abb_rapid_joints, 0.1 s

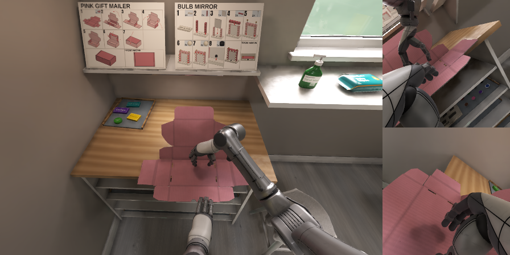R joints 27 12 -27 95 50 -84 -42, 576 -35 814, -1 -1 -100, 10 99 -1, 49, tips 14 21 134, 25 85 135, 6 87 135, -11 87 131. L joints 0 16 -80 111 -46 -79 75, 320 -42 773, 23 -4 -97, -96 15 -23, 104, tips 6 39 114, 25 -143 112, 7 -142 112, -11 -143 108. Torso joints 790. Base. Head 2 45. Camera 135 3 1492, 71 3 -71, 4 -100 0
T_ROB_R: MoveAbsJ [27.0,12.1,-27.1,94.8,50.5,-84.4,-42.3], vmax, fine, tool0;
T_ROB_R: g_MoveTo 48.6;
T_ROB_R: Set_thumb [13.7,20.8,133.6];
T_ROB_R: Set_index [24.6,84.5,135.4];
T_ROB_R: Set_middle [6.3,86.8,135.1];
T_ROB_R: Set_ring [-11.3,87.4,131.3];
T_ROB_L: MoveAbsJ [-0.1,16.0,-80.5,110.7,-45.8,-79.4,74.8], vmax, fine, tool0;
T_ROB_L: g_MoveTo 103.7;
T_ROB_L: Set_thumb [5.7,39.4,114.5];
T_ROB_L: Set_index [24.5,-142.6,112.1];
T_ROB_L: Set_middle [6.8,-142.3,112.4];
T_ROB_L: Set_ring [-11.4,-143.1,108.1];
Set_torso [790.1];
Set_base [0.0,0.0,0.0];
Set_head [2.3,44.7];

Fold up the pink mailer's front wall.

T_ROB_R: MoveAbsJ [27.5,13.5,-31.5,90.7,52.0,-77.8,-42.8], vmax, fine, tool0;
T_ROB_R: g_MoveTo 55.1;
T_ROB_R: Set_thumb [12.6,15.4,133.9];
T_ROB_R: Set_index [25.0,86.9,135.3];
T_ROB_R: Set_middle [6.4,86.2,135.1];
T_ROB_R: Set_ring [-11.4,87.8,131.2];
T_ROB_L: MoveAbsJ [2.1,25.9,-83.6,105.3,-57.4,-63.2,87.5], vmax, fine, tool0;
T_ROB_L: Set_thumb [5.9,39.9,114.1];
T_ROB_L: Set_index [25.0,-142.3,112.1];
T_ROB_L: Set_middle [6.7,-142.4,112.3];
T_ROB_L: Set_ring [-11.3,-142.9,107.7];
Set_base [-0.1,0.0,0.0];
